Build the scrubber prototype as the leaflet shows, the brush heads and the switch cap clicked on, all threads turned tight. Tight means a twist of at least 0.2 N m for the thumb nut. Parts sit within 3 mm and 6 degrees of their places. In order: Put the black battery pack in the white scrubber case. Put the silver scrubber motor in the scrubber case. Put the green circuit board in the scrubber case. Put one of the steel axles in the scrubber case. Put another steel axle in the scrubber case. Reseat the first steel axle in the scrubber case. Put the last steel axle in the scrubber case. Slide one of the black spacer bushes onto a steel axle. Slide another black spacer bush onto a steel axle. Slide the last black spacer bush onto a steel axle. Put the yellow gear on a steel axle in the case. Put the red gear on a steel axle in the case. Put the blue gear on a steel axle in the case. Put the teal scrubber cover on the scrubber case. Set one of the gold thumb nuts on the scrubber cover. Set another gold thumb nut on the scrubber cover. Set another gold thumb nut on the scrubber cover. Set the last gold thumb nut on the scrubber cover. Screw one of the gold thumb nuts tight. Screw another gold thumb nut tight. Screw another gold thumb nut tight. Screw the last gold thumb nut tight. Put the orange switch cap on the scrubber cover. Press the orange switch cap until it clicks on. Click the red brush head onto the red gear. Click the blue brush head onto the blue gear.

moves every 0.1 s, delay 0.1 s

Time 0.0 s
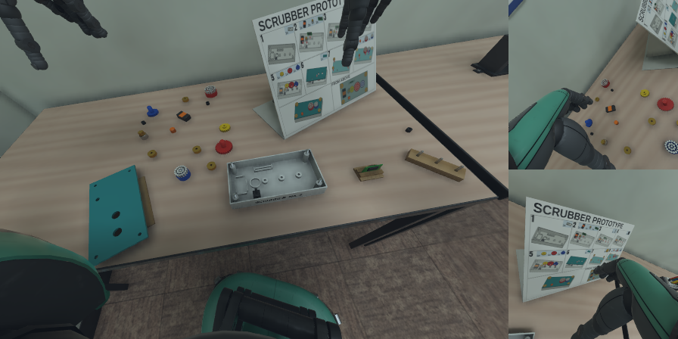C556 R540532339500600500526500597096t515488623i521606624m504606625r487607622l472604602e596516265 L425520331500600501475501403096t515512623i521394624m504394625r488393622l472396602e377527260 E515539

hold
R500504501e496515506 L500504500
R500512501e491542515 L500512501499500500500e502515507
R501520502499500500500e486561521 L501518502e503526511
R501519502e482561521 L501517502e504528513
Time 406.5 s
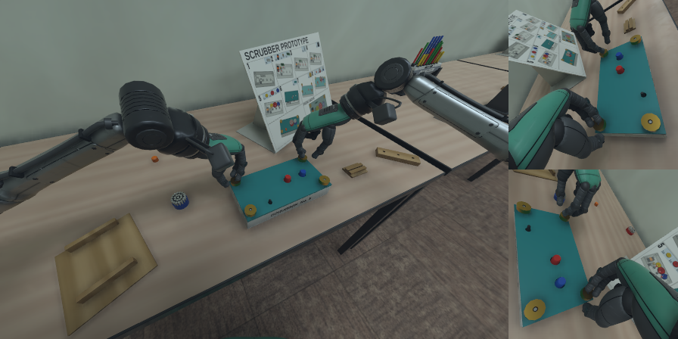C546 R539572338500600499403500523016t515532624i524563626m506562625r490540566l479539560e607543267 L488572314500600499448499415016t515469624i524438625m506437625r490460566l478461560e398551268 E500526

R500499501500495500500m500501500
hold
Rt500499500i500501500 Lt500501500i500498500m500499500
R499500500500504499500t500494500i500506500m500506500 L501500501500505500500t500507500i500493500m500493500
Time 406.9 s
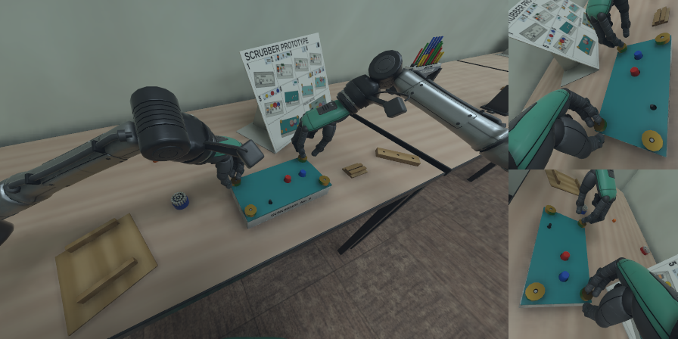C546 R539572338499600499400499506016t515532624i524562626m506562625r490540566l479539560e604543270 L489572314500600500463500407016t515469624i524438625m506437625r490460566l478461560e401551269 E500526

R497500500500508499500t500488500i500512500m500512500 L502500502500512500500t500512500i500487500m500488500
R496500499500510500500t500487500i500512500m500512500 L501499502500517500500t500512500i500488500m500489500
R496500499500511500500 L501499503500518500500m500493500
R496500500500511500500t500496500e507497495 L501500503500518500500t500503500
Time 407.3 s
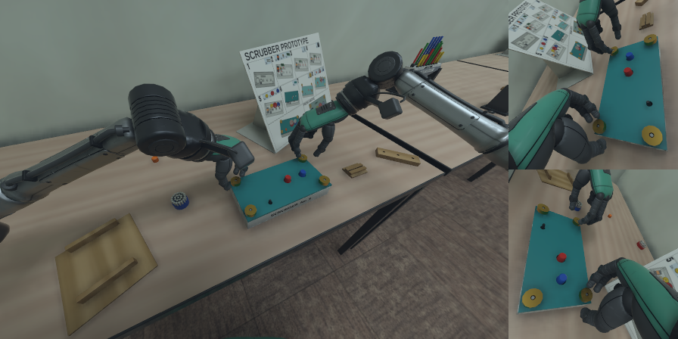C546 R538572338500600499401500515037t515521624i524573626m507573625r490540566l479539560e605543269 L489572315500600500450500414038t515480624i524426625m506426625r490460566l478461560e400551268 E500526

R496500500501511500500 L502500503500518500500
R496500499500511500500 L501500503500518499500
R496499499500510500500 L501499503500517499500
R497500499500507500500 L501499502500512500500
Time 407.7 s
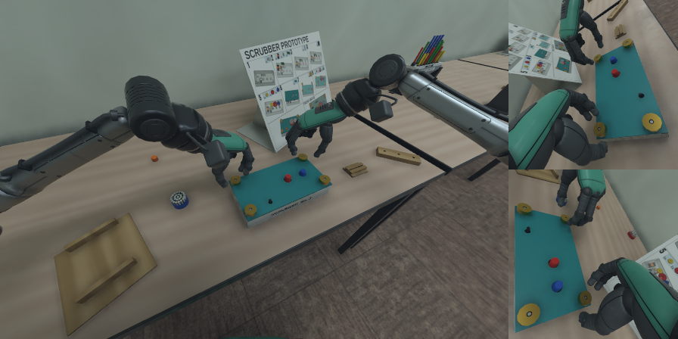C546 R536572338500600500405500531044t515517624i524576626m507576625r490540566l479539560e607542266 L490571316500600500429500430044t515483624i524424625m506424625r490460566l478461560e399551267 E500526

L501499501500506500500
R500500500500501500500
hold
Rt500503500i500498500m500499500 Lt500498500i500501500m500501500
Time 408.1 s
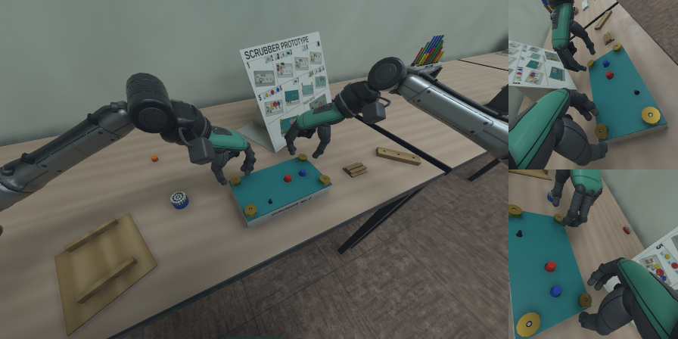C546 R535572338500600500407500537044t515517624i524576626m507576625r490540566l479539560e608542266 L490571317500600500421500438044t515483624i524424625m506424625r490460566l478461560e399551268 E500526

R500502499t500506500i500494500m500495500 L500502500t500494500i500505500m500505500e498497499
R501505500t500506500i500494500 L500505500
R501507500t500505500i500493500m500495500 L499507501t500495500i500505500m500505500
R500507500t500505500i500493500m500495500 L499508500t500496500i500505500m500505500
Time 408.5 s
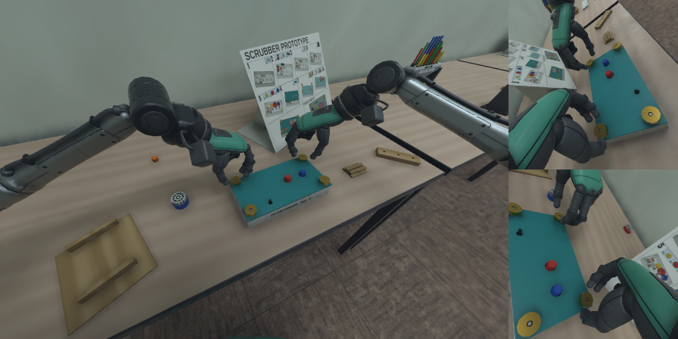C546 R535573338500600500407500537034t515523624i524570626m507571625r490540566l479539560e608542266 L490573317500600500421500438034t515477624i524428625m506428625r490460566l478461560e398551267 E500526

R500505500t500504500i500493500m500495500 L500506500t500496500i500505500m500505500
R500503500t500505500i500493500m500495500 Lt500496500i500505500m500505500
Rt500505500m500495500 L500501499t500496500i500505500m500505500
Rt500505500i500499499m500495500 Lt500496500i500505500m500505500
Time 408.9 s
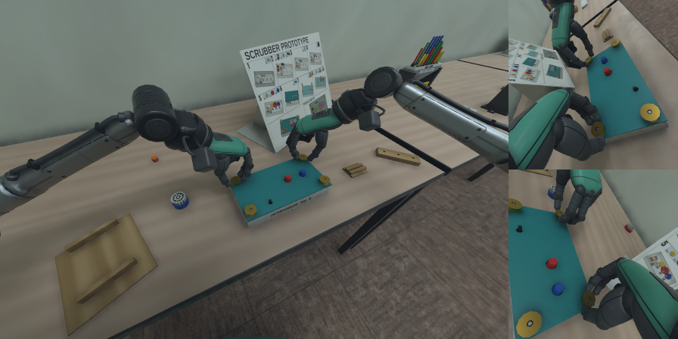C546 R535575338500600500407500537022t515528625i524563626m506565625r490540566l479539560e608543266 L490575317500600500421500438023t515473624i524434625m506434626r490460566l478461560e398552267 E500526

Rt500500499m500495500 L500500500t500495500i500505500m500506500
Rt500503499i499496499m500499500 Lt500498499i499502499m500502499
Rt501513497i499490498m499495498r500500498l500500498 Lt501487496i498506498m500506497r500500499l501499498
R500502499500505500500t502521494i498487496m499492496r500500497l500500497 L500502500500506500500t502477491i498511496m499510494r500500497
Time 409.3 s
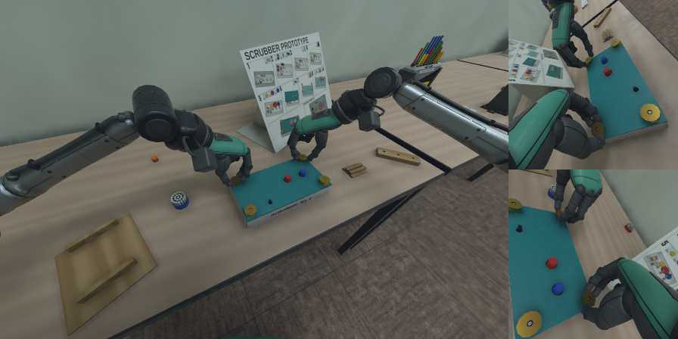C546 R535575338500600500407500537020t515529624i524563626m506562626r490540566l479539560e608543266 L490575317500600500421500438019t515471625i524437625m506437626r490460566l478461560e398552267 E500526

R500504499500513500500t502522493i498486496m499491496r500500497 L500503500500513500500t503472489i498514495m499513494l501500497
R500505499500521500500t503522493m500491496r500500497l501500497 L500504500500521500500r500500497l500500497
R500505500500527500500t505525491i497485495m500490495r500500497 L500505500500527500500t502474490r500500497
R501505500500522500500t507528490i497485495m500488495r500500497l501501498 L500504500500522500500r500500497l501500498
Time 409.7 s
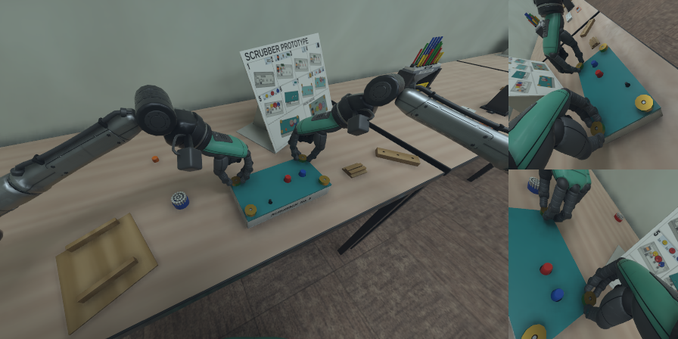C546 R535576338500600500417499556016t511530624i525561626m506561625r490540562l479539556e610543264 L490576318500600500410500457016t516469624i524438625m505438625r490460562l479460556e398552267 E500526

Rt509529489i497485494m499487494r500500497l500500498 Lr500500497l501499498
Rl500500498 L500504500499503500500
Rt511528489r500501497l500500498 Lr500499497l500500498
Rl500501498
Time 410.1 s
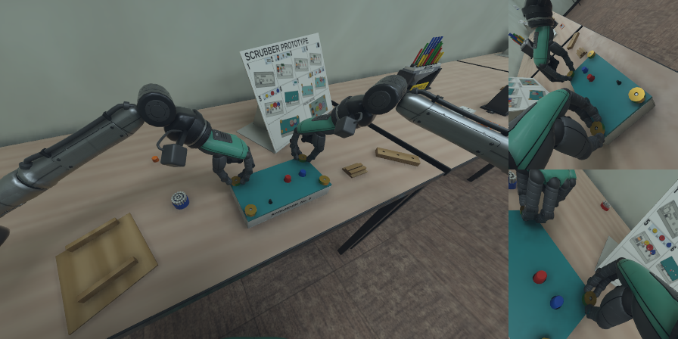C546 R535576338499600501426499567015t510531624i525560625m506562625r490540559l479540553e611543262 L490576317500600501404501471016t516469624i524438625m505438625r490460559l479460554e400553268 E500526

Lt501474490l500499498
R500505501499508499500 L501504500499507500500
R500505501499519499500t512528489i496484494r500501499l500501499 L501504500499518500500r499499499l500499499
R500505500499522500500e502496498 L500504501500522500500
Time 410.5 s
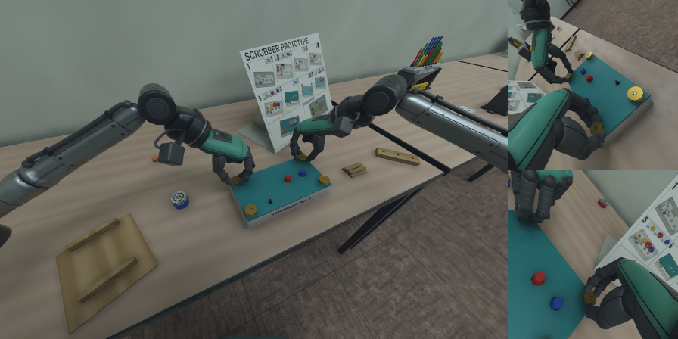C546 R535576338500600500431500573015t511531624i525560625m505561625r490541557l478541552e611543262 L490576317501600500403501477016t515469624i524438625m505438625r490459557l479459552e400553269 E500526

R500505500500520500500 L500504501500520501500
R500505500500516500500t513529489r499502499 L501504500500515501500r500498499
R500505500499511500500 L501504500499511500500
R500505500499506500500 L500504500499506500500
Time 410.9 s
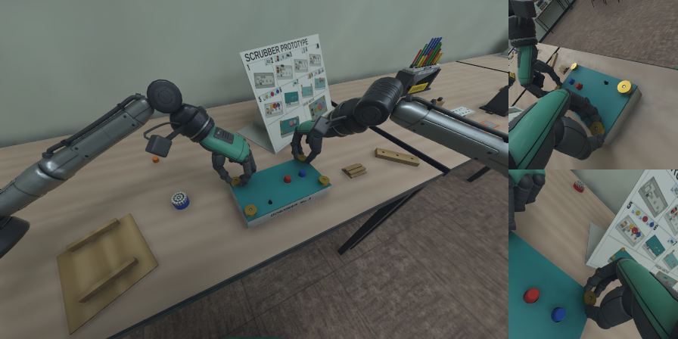C546 R535576339499600501452499588015t510531624i526560625m505562625r490543556l478542551e612542262 L490576318500600501400500503016t515469624i524438625m505438625r490457556l478459551e404553271 E500526

Rt514529488i495484494
hold
hold
R500504500499495499500t510519494i498489496m500491496 L501503500499495501500t501483494i498509497m500508497
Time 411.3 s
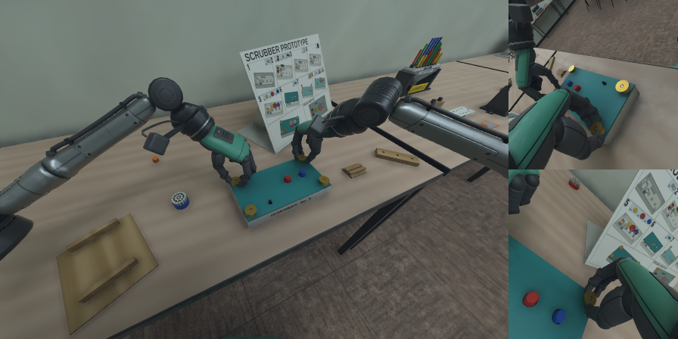C546 R535576338499600501455499589015t511531624i524561626m505562625r490543556l478542551e612542262 L490576318501600500400501506016t515469624i524438625m505438625r490457556l478459551e405553272 E500526

R500503500499489499500t503505499i500497499m500498499 L501502500499489501500t500496499i500502499m500502499
R500501500499485500500t500499500i501500500m500501500 L500501500500484500500t500501500i500499500m500499500
R500499500500482500500t499499500i500501500m500502500 L500498500500482500500t501501500i500498500m500498500
R500495500500482500500t499498500i500501500m500502500 L500495500500481500500t501501500i500498500m500498500
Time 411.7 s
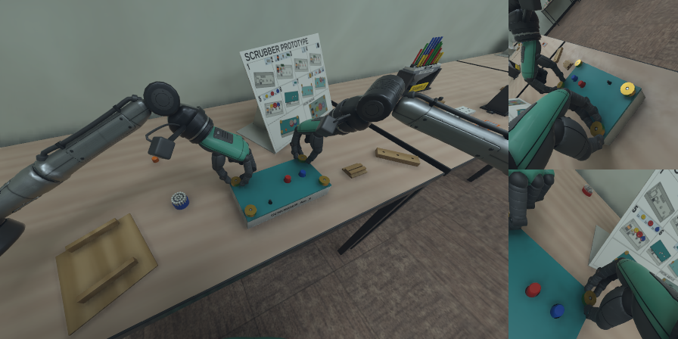C546 R535576338500600500441500581019t511529624i525563626m505563625r490543556l478542551e612542262 L490576317500600500401500490019t514471624i524436625m505437625r490457556l478459551e403553270 E500526

R500492500500483500500t499498500i500501500m500502500 L500491500500483500500t501502500i500498500m500498500
R500490500500487501500t501494500i499507499m500506500r500499502l500499501 L500490500500487500500t501506500i500494500m500494500r500501502l500501502e494492499
R500490500500491501500t503490500i499513499m500512500r501496503l501497503 L500491500500491500500t500510500i500491500m500490500r500504503l500501504
R500494500500495500500i499510499m501509500r500499505l501498505 L500495500i499492500m501492500r500501505l500501503
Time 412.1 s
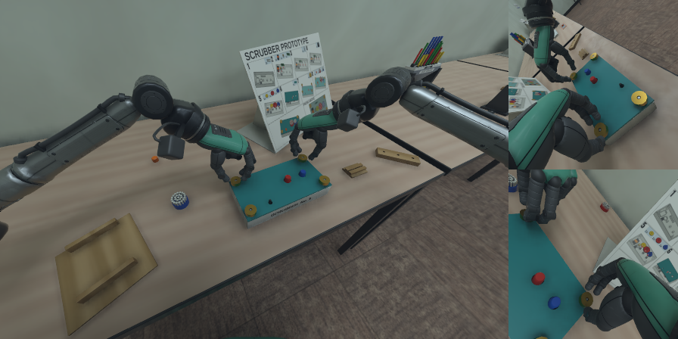C546 R535573338499600500425500566028t511525624i524568625m505568625r490542557l478541552e611541263 L490572317500600500405500468029t515475624i524431625m505432625r490458557l478459552e400551269 E500526

Rt503495500r500499503l501499503 Lm501495500r500501504l501501505
Rr500501505l500500502 L500500499500500500500
Rl500500502 Lr500499504l501501504
R500500500500498500500t501499500m500502500 L500500500500498500500t500501500i500499500m500499500r500499503l500500502
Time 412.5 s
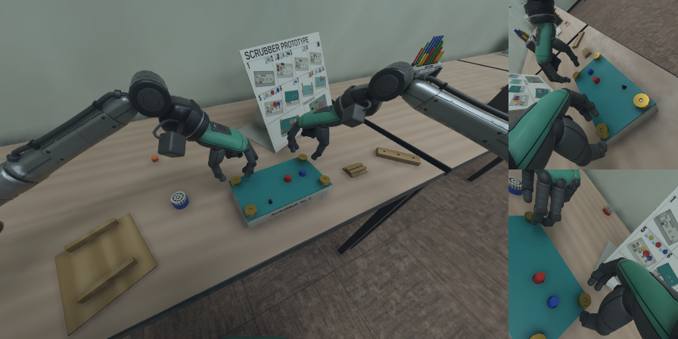C546 R535571338500600500423500563042t514518624i524576625m506575625r490541562l478539556e611541263 L490571317500600500406500466041t515482624i523425625m506425625r490460562l479461558e399550269 E500526

R500501500500488500500r500500502l501500502 L500501500500493500500r500500502
R500503500500476500500e493501507 L501502500500486500500r500501501
R500503500500469500500l500500502 L501503499500483500500r500501501
R500502500500470500500r500499501 L500503499500484500500r500500501
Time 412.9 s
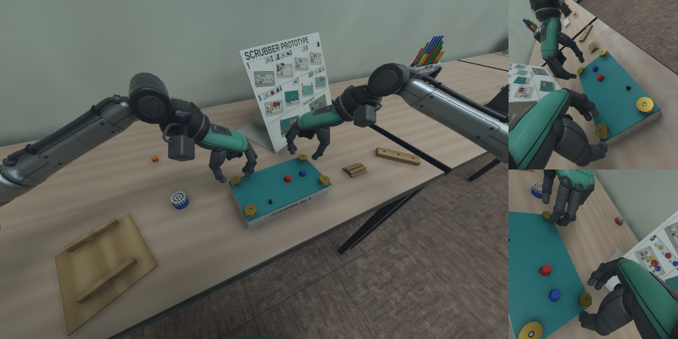C546 R535572338500600500410500544044t515518624i524576625m506577625r490541565l479539558e609542264 L490572317500600500412500453043t515482624i523424625m506424625r490460565l478461559e399550268 E500526

R500502499500481501500l500500501 L500502500500490500500r500500501
L500501500500496500500
R500500500500499500500
hold
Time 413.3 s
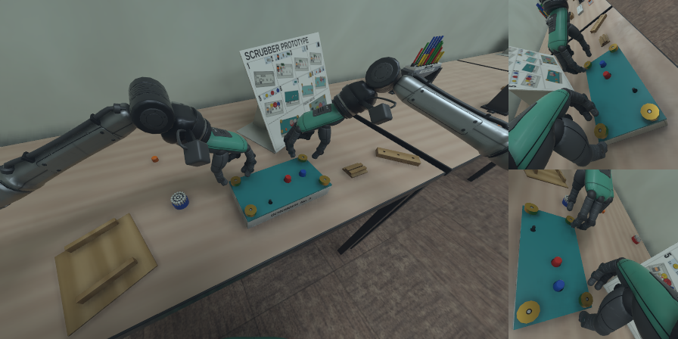C546 R535573338499600500403499523044t515518624i524576625m506577625r490540566l478539559e606543268 L490573317501600500418500443043t515482624i523424625m506424625r490460566l478461559e398550267 E500526

hold
R500502500t500503500i500498500m500498500 L500502500t500498500i500502500m500502500
R500504499t500505500i500496500m500496500 L500504500t500495500i500504500m500504500
R500505499 L500505500m500504500
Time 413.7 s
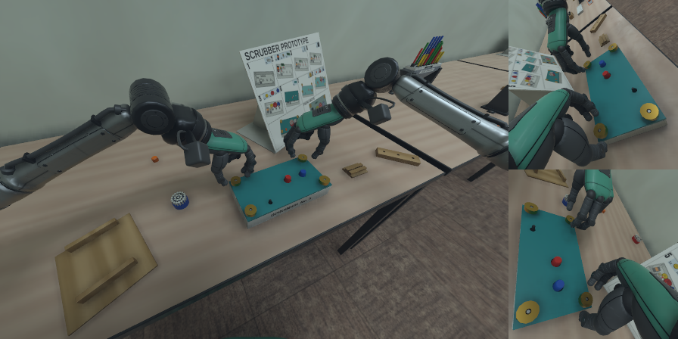C546 R535574338500600500403500523042t515519624i524575625m506576625r490540566l478539559e606543268 L490573317500600500418500443041t515481624i523425625m506425625r490460566l478461559e398550267 E500526

R500505500t500504500i500496500m500496500 L500505500i500504500m500504500
R500504500t500503500m500496500 Lt500497500i500504500m500504500
Rt500503500i500497500m500496500 L500502499i500504500m500504500
Rt500503500i500497500m500496500 Lt500497500i500504500m500504500
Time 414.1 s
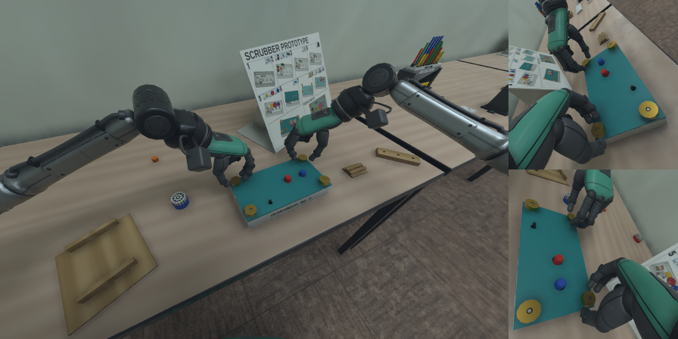C546 R535575338500600500403500523032t515524624i524570625m506570625r490540566l478539559e606544267 L490575317500600500418500443031t515477624i523431625m506431625r490460566l478461559e398551267 E500526

Rt500504500i500497500m500496500 Lt500497500i500504500m500504500
Ri500497500m500496500 Lt500497500i500504500m500504500
Rt500504500i500497500m500496500 Lt500497500i500504500m500504500
Rt500499500i500497500m500496500 Lt500497500i500504500m500504500
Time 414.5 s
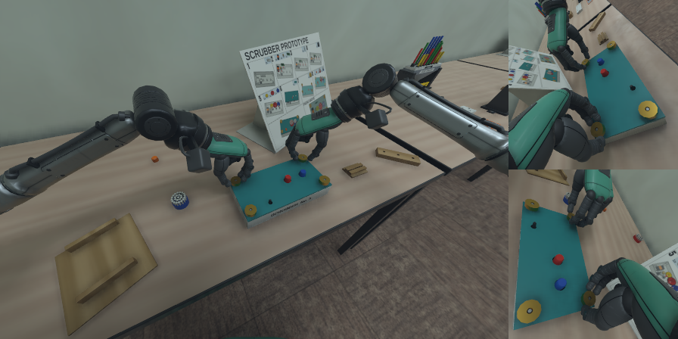C546 R535575338500600500403500523024t515527624i524566625m506565625r490540566l478539559e606544267 L490575317500600500418500443023t515473624i523436625m506435625r490460566l478461559e398551267 E500526

R500500500500502500500i500497500m500496500 L500500500500502501500t500496500i500504500m500499500
R500502500500509500500i500497500m500501500 L500502500500508500500t500501500i500499500m500501500
R500504499500516500500i500497500 L500504500500516500500t501490498i499504499m500506498r500500499l501500499
R501504499500524500500t500501500i500501500m500499500 L499504500500524500500t501482494i499508497m500510496r500500497l501500497
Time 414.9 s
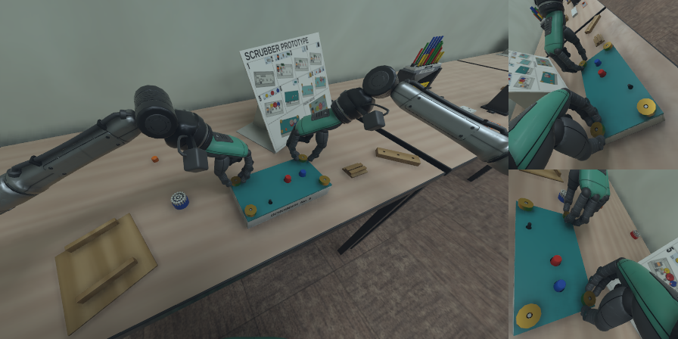C546 R535576338500600500405500531023t515526624i524563625m506564625r490540566l478539559e607544267 L490576317500600500414500450020t515472624i524437625m506436625r490460566l478461559e398551267 E500526

R500503500500526500500t501511498i499497499m500494499r500500499l500500499e511495490 L500503500500526500500t501484495m500507497
R500503500500517500500t502520494i498492497m499489496r500500497l501500497 L500502500500517500500t500482494i499509497m499508497r500500497l501500497
Rt503527490i498487496m499486494 Lt499480494i498510497m499509497r500500497
Rr500500497l501501497 Lt500477492i498511496m499510496r500500497l500500498
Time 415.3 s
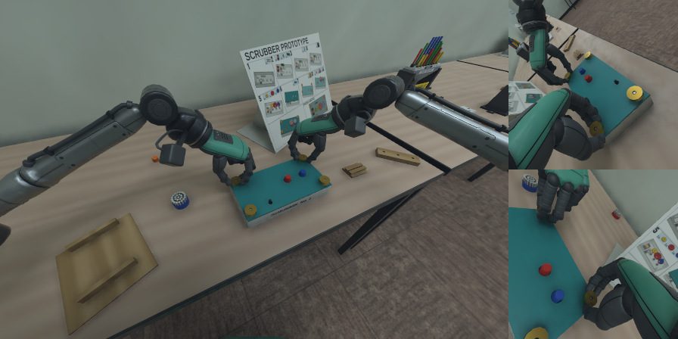C546 R535577338500600500417499556018t514530624i523562625m506563625r490540564l479539557e610542263 L490576317500600500403500476017t517470624i524439625m506438625r490460562l479461556e400552269 E500526

Rt504525491m500486494r500500497 Lt500475490i498512495m500511495r500500497l500500498
R500502500500503500500r500500497l500501498 L500502500500503500500r500500497l500500498
R500502500500512500500r500500497l500500498 L500502500500512500500i498512496l500499498
R500502500499520500500 L500501500499520500500t499476491r500499498l500499498
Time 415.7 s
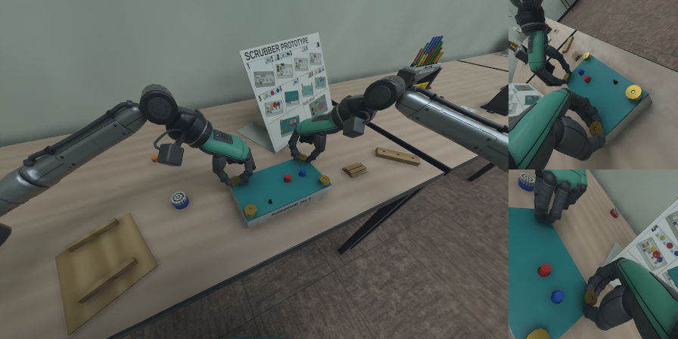C546 R535576338499600500419499559017t514530623i524561625m506562625r490540560l479540555e611542263 L490576317500600501402500479016t517470623i523439624m506438624r491460559l479460553e400552269 E500526

R501502500499521500500r500501497l500501498 L500501501499521500500
R501502501500518499500 L500501501500518500500
R501502501500513499500t509525491l500501498 L500501500500513500500t498476491r499499499l500499499
R501502501500509500500r499501499 L500501500500509500500
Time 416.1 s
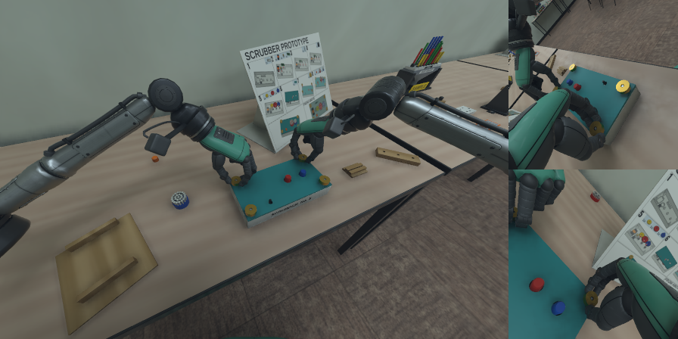C546 R535577338500600500438500578016t509531623i524560624m507562625r490541557l479541552e612542262 L490576317500600500400500507016t517469623i523438625m506438624r491459557l479459552e404553272 E500526

R502502501500505500500t511525491l500501499
Rt512526490r500501499 Lt497476491r500498499
hold
Rt513526491i497489496r500501499
R501502501499500499500t510518494i498492497m499490496 L500501500500499501500t497483494i499509497m500508497
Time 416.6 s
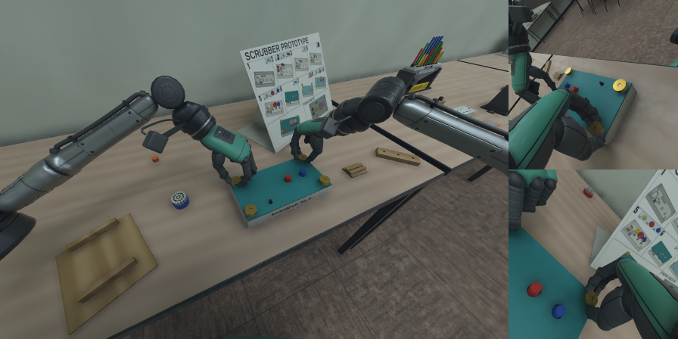C546 R535577338499600501442499582016t509531623i524561625m507562625r490542556l478542551e612542261 L490576317501600500401501512016t517470624i523438625m506438624r490457556l478459551e405553272 E500526

R501501501499494499500t503505499i499498499m500497499 L500501500500494501500t499495499i500503499m500502499
R501500500500488500500t499500500i500501500m500501500r500499500 L500500500500488500500t500501500i500499500m500499500r500501500e492496496
R501499500500484500500t499499500i500501500m500502500 L500498500500484500500t500501500i500498500m500499500
R501496500500482500500t499499500i500501500m500502500 L500496500500482500500t500501500i500498500m500498500
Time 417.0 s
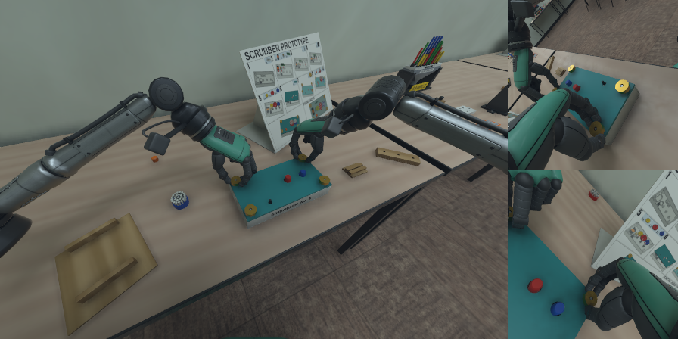C546 R535576338500600500436499577019t510529623i524562625m507563625r490542556l478542551e612542262 L490576317500600500400500504019t517471624i524437625m506437625r490457556l478459551e404552271 E500526

R500493500500482500500t500498500i500501500m500502500e497496504 L500493500500482500500t500502500i500498500m500498500
R500490500500484500500t501494500i500505500m500506500r500499502l500499501 L500490500500484500500t500506500i500494500m500494500r500501502l500501501
R500489500500487500500t503490500i500512500m500510500r500499506l500498504 L500490499500488500500t499509500i500490500m500490500r500503503l500501503
R500492500500491500500t504492500i499510500l501497504 L500492500500491500500r500501506l501503504
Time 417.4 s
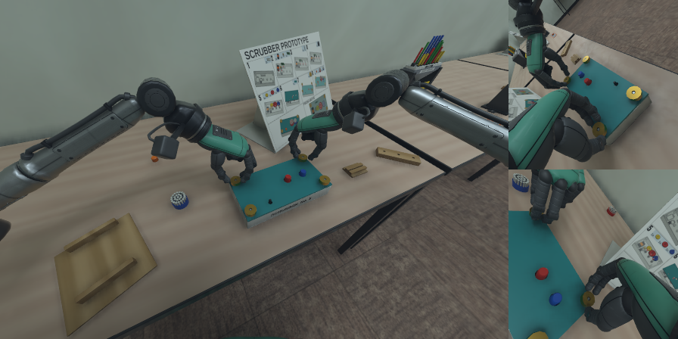C546 R535574338500600500419500558025t510526624i525565625m507567625r490541557l478542551e611541263 L490574317500600500402500479025t517474624i524434625m506433625r490458556l478459551e400550269 E500526

R500495500t504495501m499505500l501499505 L500495500t499504500l501501505
Rr500500502 Li500498500r500500503
Rr500500502l500500503 Lr500500502l500500502
Rr500500502 Lr500500502l500500502
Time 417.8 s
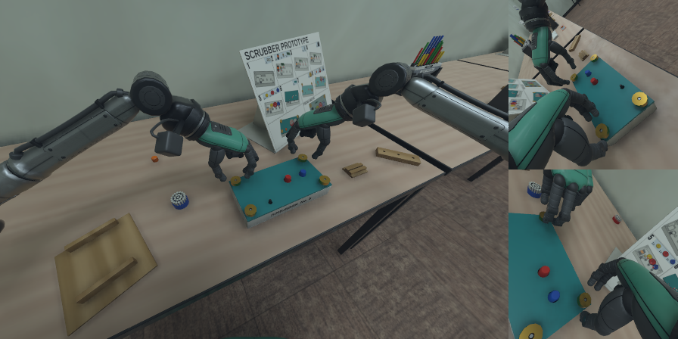C546 R535572338500600500414500552043t514518624i524575625m506575625r490541562l479539557e610541264 L490571317500600500404500471041t516481624i524425625m506425625r490460562l479461556e400550269 E500526

R500500500500498500500t501499500i500501500m500501500r500500502l500500502 L500500500500498500500t499501500i500499500m500498500r500500502
R500501500500489500500r500500502 L500501500500489500500r500500502l500500502
R500502499499481500500 L500502500500480500500r500500502
R500503499499477500500 L500503500500476501500
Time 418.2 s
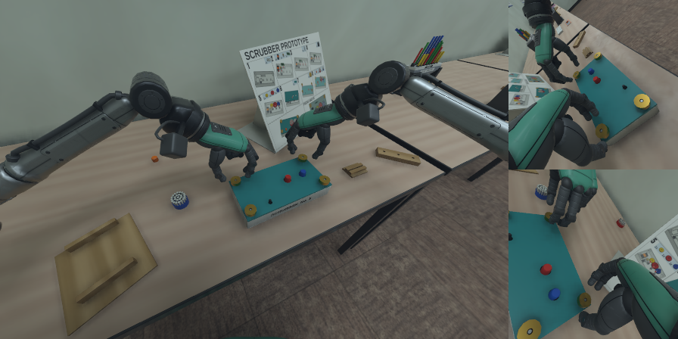C546 R535572338500600500410500543044t515517625i524576625m506576625r490541565l478539559e609541265 L490572317500600500408500461043t515482624i524424625m506423625r490460565l478461559e399550269 E500526

R500503500500478500500 L500503500500478500500
R500502500500487501500 L500501500500486500500
hold
hold
